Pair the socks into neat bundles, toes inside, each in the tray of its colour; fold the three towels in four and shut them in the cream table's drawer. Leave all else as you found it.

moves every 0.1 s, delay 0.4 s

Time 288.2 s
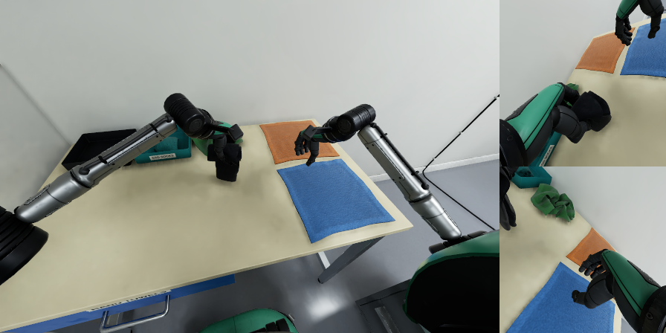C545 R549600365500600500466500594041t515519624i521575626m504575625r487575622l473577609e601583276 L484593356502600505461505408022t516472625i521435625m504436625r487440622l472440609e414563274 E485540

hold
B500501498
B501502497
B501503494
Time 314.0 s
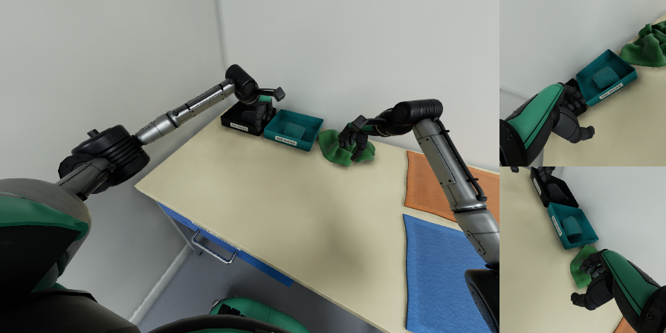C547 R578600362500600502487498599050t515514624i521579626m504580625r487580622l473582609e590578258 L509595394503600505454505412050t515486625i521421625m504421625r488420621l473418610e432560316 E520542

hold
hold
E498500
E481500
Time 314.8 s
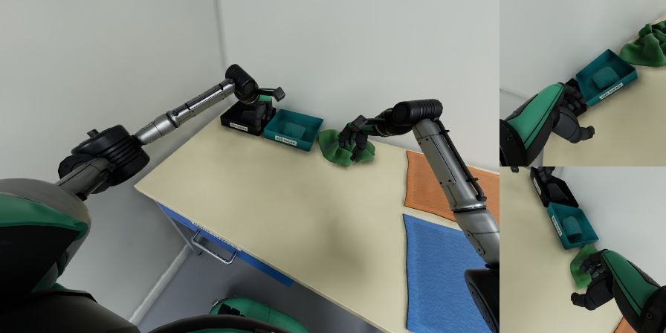C547 R577600362500600502487498599050t515514624i521579626m504580625r487580622l473582609e590578258 L509595394503600505454505411050t515486625i521421625m504421625r488420621l473418610e433559315 E520542

E430500
hold
hold
hold
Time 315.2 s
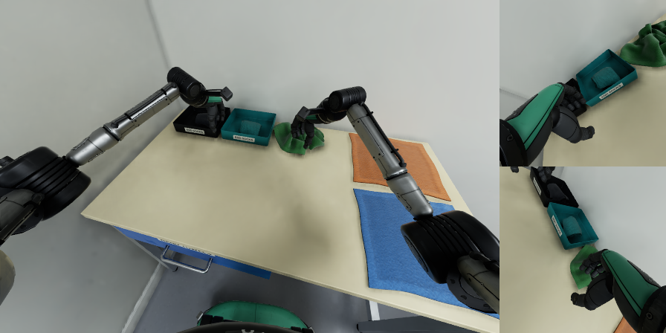C547 R536600378499600502459498591050t515514624i521579626m504580625r487580622l473582609e578578282 L461595389501600505481505402050t515486625i521421625m504421625r488420621l473418610e411559292 E503542

hold
hold
hold
R501500501500502500500
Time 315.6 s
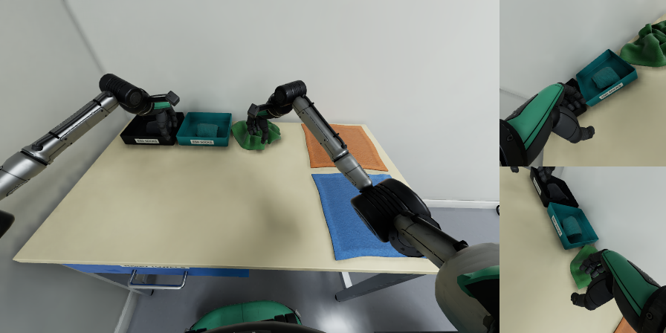C547 R508600382499600502443498582050t515514624i521579626m504580625r487580622l473582609e567578296 L433595379500600505500505400050t515486625i521421625m504421625r488420621l473418610e401559274 E492542

R501500503500504500500
R502500506500507500500
R502501509500510500500
R503502511500513500500
R504503512500514500500
R504505513501514500500
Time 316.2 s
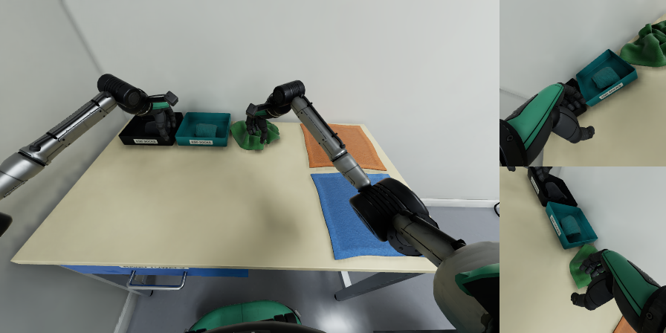C547 R508600383499600502445498583050t515514624i521579626m504580625r487580622l473582609e567578296 L432595378500600505500505400050t515486625i521421625m504421625r488420621l473418610e401559274 E492542

R504506514501514500500
R504507514501515500500
R505508514500515499500
R504509514500515499500
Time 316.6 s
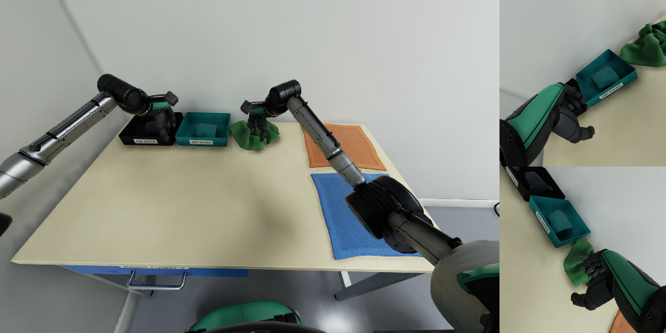C547 R509601387499600501459499591050t515514624i521579626m504580625r487580622l473582609e565577297 L432595378500600505500505400050t515486625i521421625m504421625r488420621l473418610e401559274 E492542

R504510515500515500500
R503513515501515500500
R504516515501514500500
R503518514501513499500
